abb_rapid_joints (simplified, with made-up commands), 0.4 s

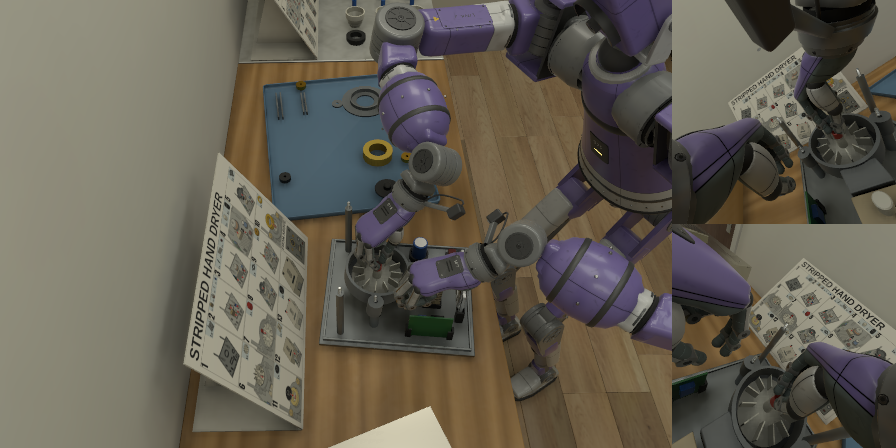R joints 124 21 -104 102 54 -75 92, 556 7 117, 1 0 -100, 100 -3 1, 1, tips 15 39 124, 24 55 125, 6 55 125, -10 40 66. L joints 93 55 -71 122 37 -59 54, 548 120 133, 24 -9 -97, -91 33 -26, 12, tips 15 -33 124, 23 -60 125, 6 -60 126, -10 -40 66. Torso joints 394. Base. Camera 905 560 1027, -27 -57 -78, -90 44 -1
T_ROB_R: MoveAbsJ [124.4,20.7,-104.4,101.9,53.7,-74.8,92.0], v10, fine, tool0;
T_ROB_R: g_MoveTo 1.3;
T_ROB_R: Set_thumb [14.9,38.6,124.1];
T_ROB_R: Set_index [23.6,55.3,125.4];
T_ROB_R: Set_middle [6.2,54.6,125.0];
T_ROB_R: Set_ring [-10.1,40.2,66.1];
T_ROB_L: MoveAbsJ [93.0,54.9,-71.1,121.7,36.7,-59.3,53.5], v10, fine, tool0;
T_ROB_L: g_MoveTo 12.0;
T_ROB_L: Set_thumb [15.0,-33.3,124.3];
T_ROB_L: Set_index [23.5,-60.4,125.1];
T_ROB_L: Set_middle [6.3,-60.0,125.6];
T_ROB_L: Set_ring [-10.0,-40.4,66.2];
Set_torso [393.8];
Set_base [0.0,0.0,0.0];

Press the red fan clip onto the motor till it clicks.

T_ROB_R: MoveAbsJ [123.3,20.6,-105.0,101.7,52.5,-74.3,92.5], v20, fine, tool0;
T_ROB_R: g_MoveTo 2.2;
T_ROB_R: Set_thumb [15.0,38.3,124.2];
T_ROB_R: Set_index [23.6,55.2,125.4];
T_ROB_R: Set_middle [6.2,56.3,125.1];
T_ROB_R: Set_ring [-10.1,40.2,66.6];
T_ROB_L: MoveAbsJ [93.0,54.8,-71.1,121.6,36.8,-59.2,53.5], v10, fine, tool0;
T_ROB_L: g_MoveTo 11.8;
T_ROB_L: Set_thumb [15.1,-32.9,124.4];
T_ROB_L: Set_index [23.4,-60.7,125.8];
T_ROB_L: Set_middle [6.3,-59.3,125.0];
T_ROB_L: Set_ring [-10.0,-40.4,66.4];
Set_base [0.0,0.1,0.0];
